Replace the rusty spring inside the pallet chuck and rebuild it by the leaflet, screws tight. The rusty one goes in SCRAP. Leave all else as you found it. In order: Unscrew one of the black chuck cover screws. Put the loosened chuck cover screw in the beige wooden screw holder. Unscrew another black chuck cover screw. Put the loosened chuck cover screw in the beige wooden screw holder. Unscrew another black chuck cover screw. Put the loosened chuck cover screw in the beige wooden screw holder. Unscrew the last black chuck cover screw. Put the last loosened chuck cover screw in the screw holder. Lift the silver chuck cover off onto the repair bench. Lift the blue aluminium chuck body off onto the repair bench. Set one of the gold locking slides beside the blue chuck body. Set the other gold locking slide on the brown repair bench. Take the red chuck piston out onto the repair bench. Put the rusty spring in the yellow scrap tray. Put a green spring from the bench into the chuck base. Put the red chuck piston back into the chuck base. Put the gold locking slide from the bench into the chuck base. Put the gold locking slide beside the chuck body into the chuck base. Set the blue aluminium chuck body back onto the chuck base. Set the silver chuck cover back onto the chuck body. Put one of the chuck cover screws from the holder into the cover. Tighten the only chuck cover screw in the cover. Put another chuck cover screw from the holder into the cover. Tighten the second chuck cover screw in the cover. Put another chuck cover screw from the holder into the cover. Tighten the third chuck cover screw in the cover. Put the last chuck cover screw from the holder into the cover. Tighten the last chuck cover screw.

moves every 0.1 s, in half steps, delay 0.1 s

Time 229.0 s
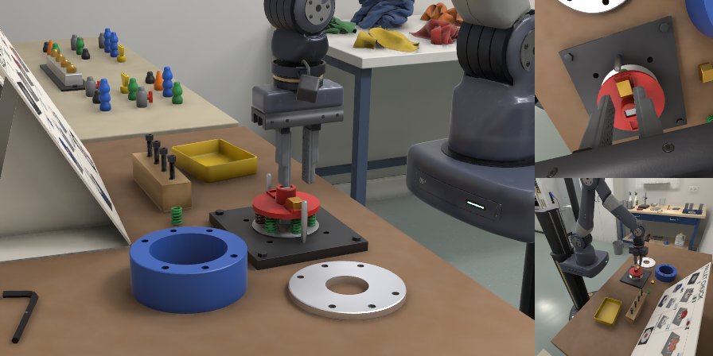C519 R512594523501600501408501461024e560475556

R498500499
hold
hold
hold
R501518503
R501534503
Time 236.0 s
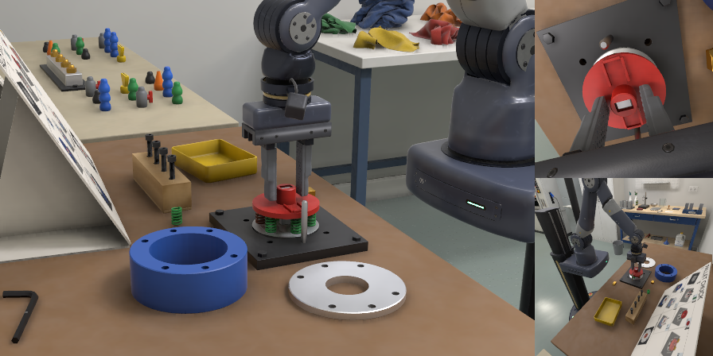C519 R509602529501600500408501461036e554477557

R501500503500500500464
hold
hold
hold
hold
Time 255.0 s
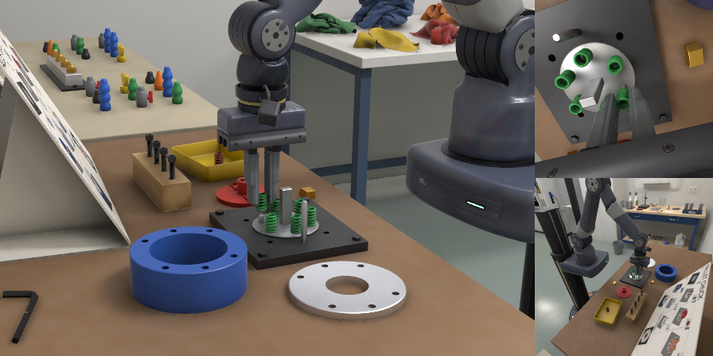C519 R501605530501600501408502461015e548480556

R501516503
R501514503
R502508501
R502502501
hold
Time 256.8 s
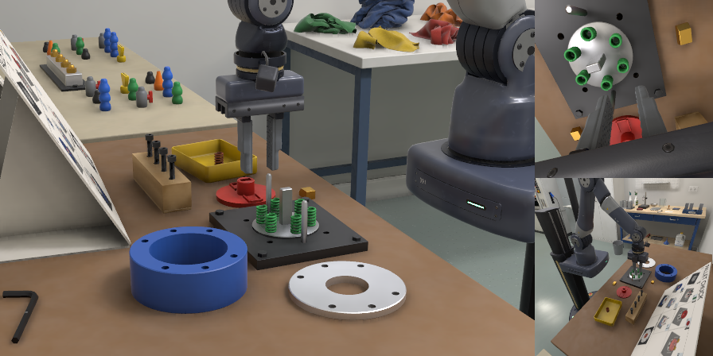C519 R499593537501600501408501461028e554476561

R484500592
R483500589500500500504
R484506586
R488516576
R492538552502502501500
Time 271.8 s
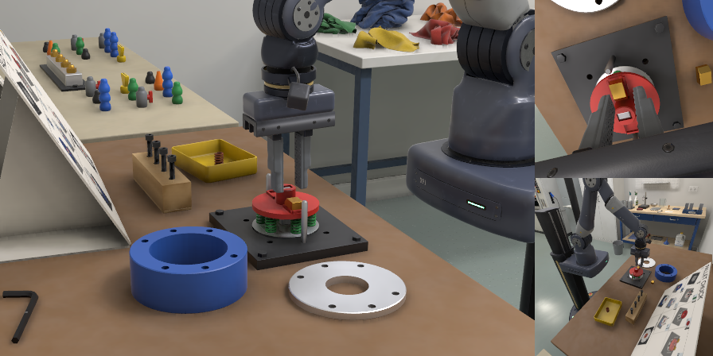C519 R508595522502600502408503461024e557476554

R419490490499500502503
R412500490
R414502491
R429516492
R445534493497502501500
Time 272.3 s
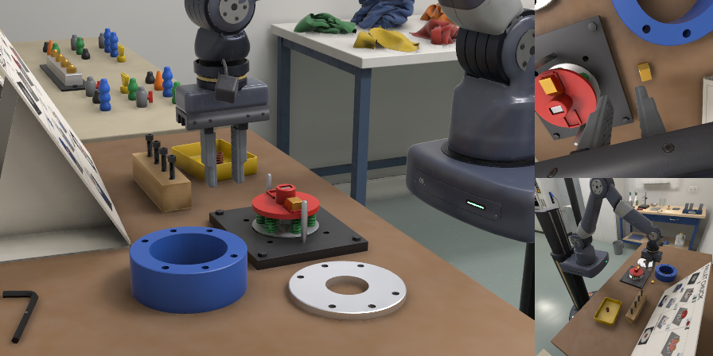C519 R486594520502600502408503461027e546483552

R469556497
R489570500499500504500
R500548500
hold
R502498501
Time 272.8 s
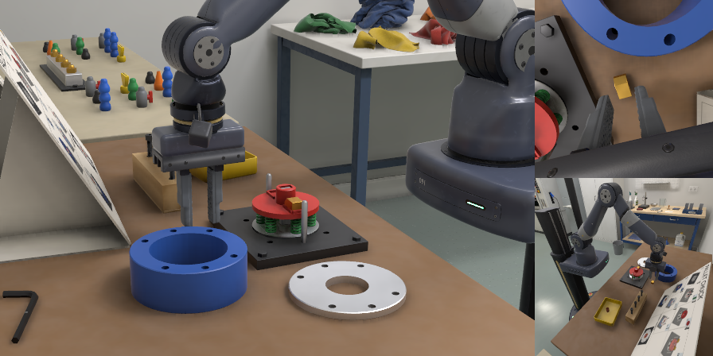C519 R480607519501600501408501461027e536492548

hold
R501502503
R503516503
R504532501500498500500
R502530501
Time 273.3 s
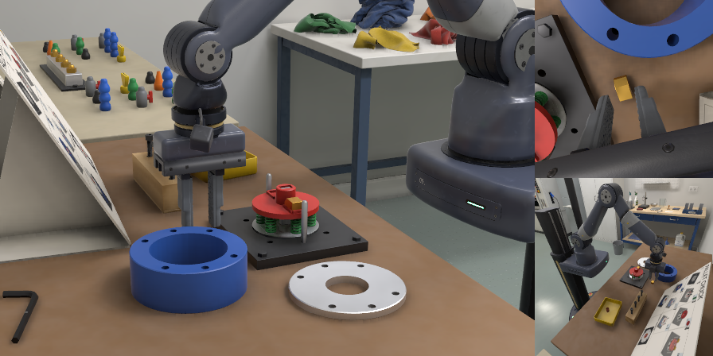C519 R481610519501600501408501461027e535492548

R501516503
R501512503
R502512501
R502506501
hold
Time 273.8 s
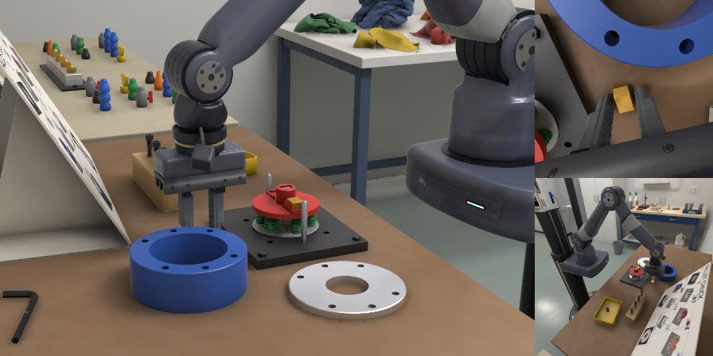C519 R481615519501600501408501460027e533495547

R501498503498500499473
hold
R501498503500500500500
hold
hold
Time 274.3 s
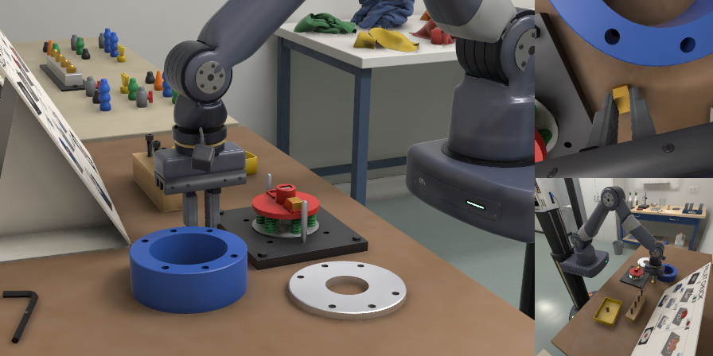C519 R481615519501600501408501460015e532495547

hold
R500486500
R500470500
R502442501
R503420503
R510418508
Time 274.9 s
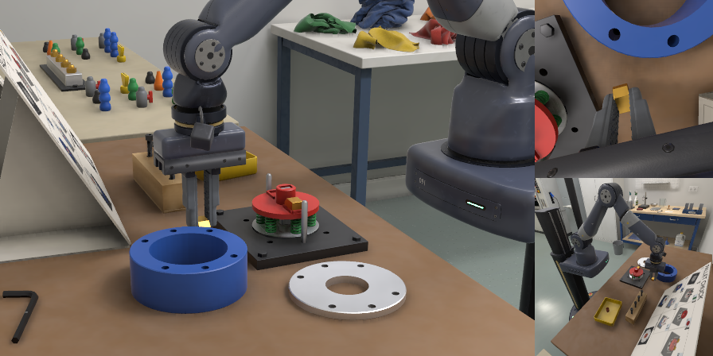C519 R481606519501600501408501460015e535492548

R522430516
R542458530
R559478542500502500500
R569492550
R572498553
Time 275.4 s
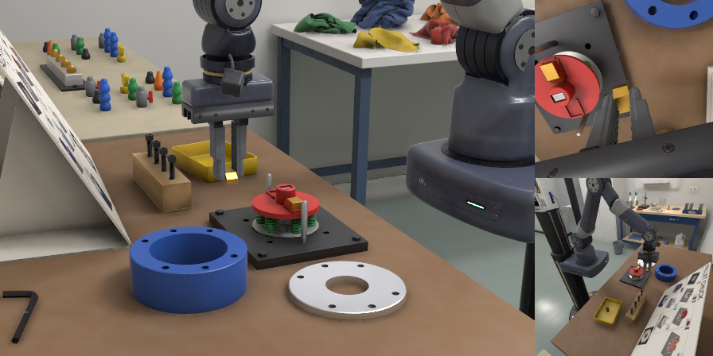C519 R491593526501600500408501461015e547481555

R570504553
R562508546
R537506526
hold
hold
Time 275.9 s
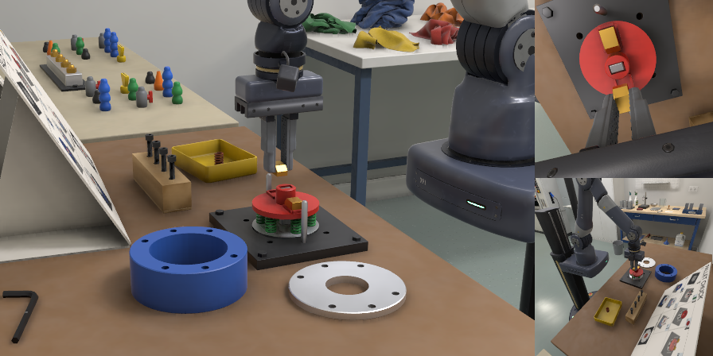C519 R506594536501600501408501461015e558474562

hold
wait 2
R499514502500502500500
R501528503
R502530501
R503524499
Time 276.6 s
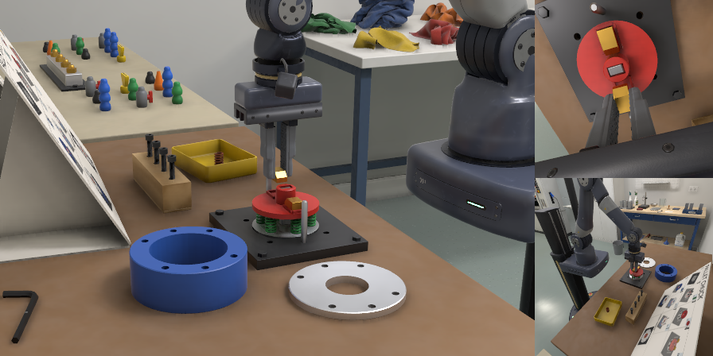C519 R506597536501600501408501462015e556475561

R503518499
R502510501
R500502500
hold
R498502499
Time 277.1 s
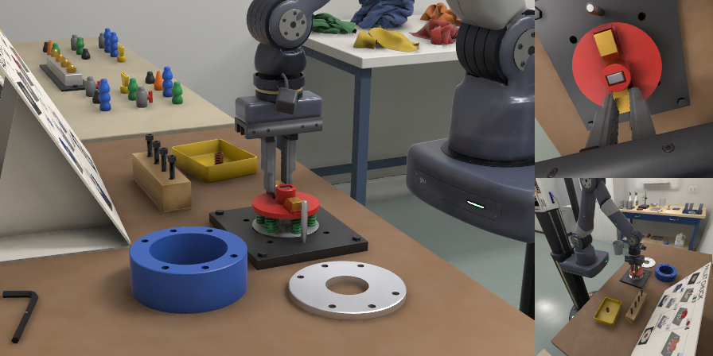C519 R506601536501600501408501462015e553477559

R498504499
R499504502
R501502503
R501502503
hold
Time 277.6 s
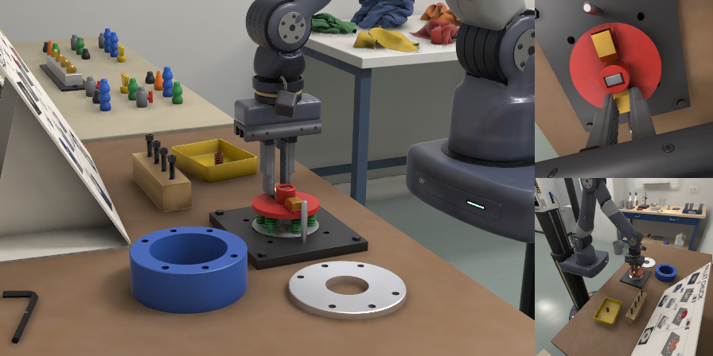C519 R506602536501600501408501462015e553477559

hold
R501500503500500500510
R501500503500500500509
hold
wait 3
R500480500
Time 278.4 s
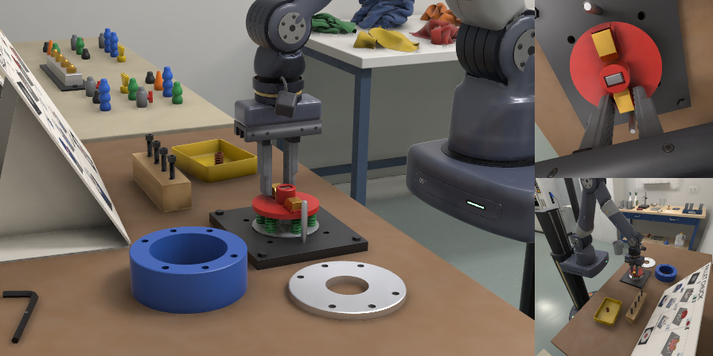C519 R506602536501600501408501462024e553477559

R499460497500500500505
R490456480
R477462458500500500510
R465478439
R459494426500500500508
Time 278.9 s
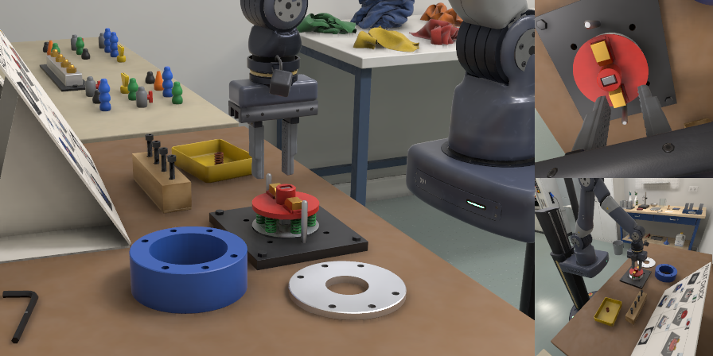C519 R503594531501600501408501462035e556475559

R455500418
R455500418500500500507
R454498420
R454498420498498499507
R455500418
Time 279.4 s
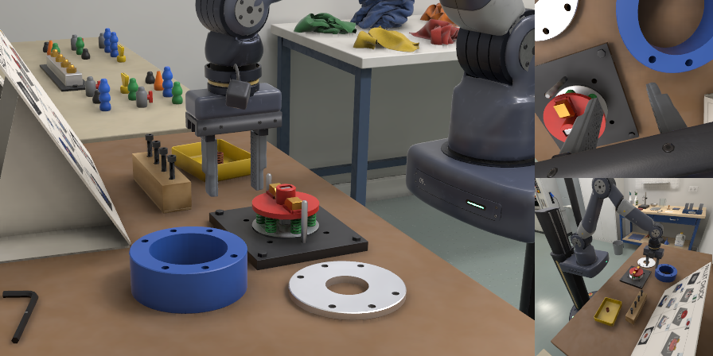C519 R490593509501600502408502462050e546484547

R456502421497500501504
R462516433499500502500
R473528452
R486520474
R496504494
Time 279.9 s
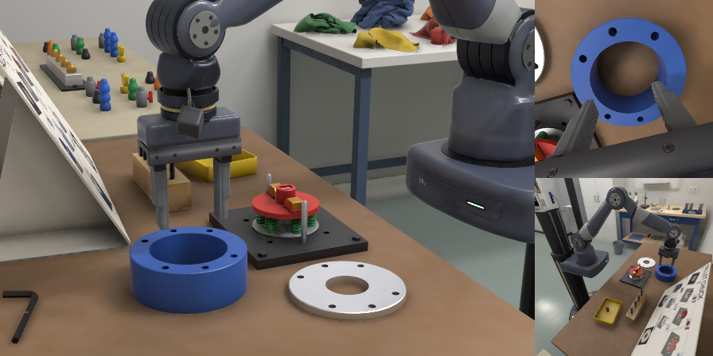C519 R479597490501600502408502461062e537498536

R501498503
hold
R501502503
R501518503
R501534503
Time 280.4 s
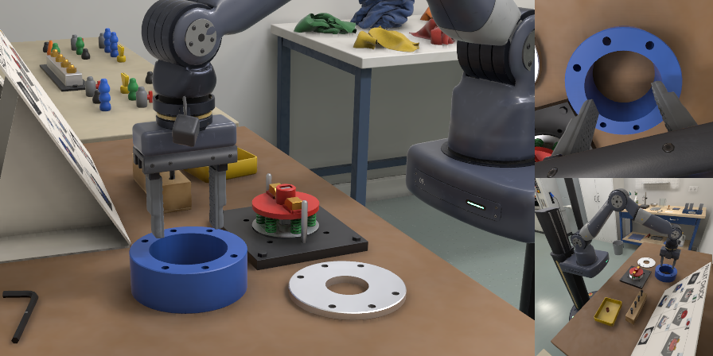C519 R479598489501600501408501461062e537499535

R501534503
R501522503
R501516503
R501514503498500499513
R501508503
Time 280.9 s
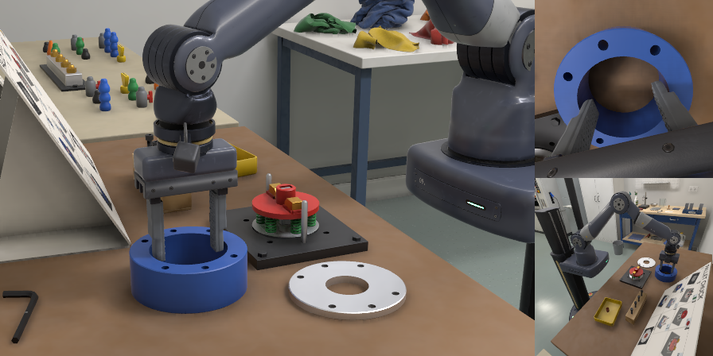C519 R479605489501600501408501461062e535502533

hold
hold
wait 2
R501496503499498502508
R501492503
R499482502500500500500
